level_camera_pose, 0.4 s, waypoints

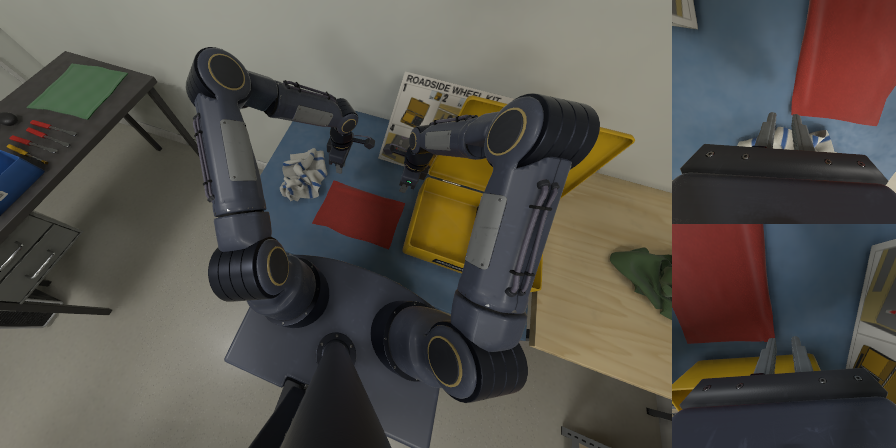R 233 701 440, 0 100 1, 34 -1 94, 22. L 17 702 518, 0 100 1, -33 0 -94, 22. Base. Head 21 67. Camera 786, 0 92 39, 100 0 0
R558675360500600501534499594022 L504676380500600501467500406022 B500500500 E500500

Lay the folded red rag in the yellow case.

R554667356500600500496500600022 L500667361500600500504500400022 B499500500
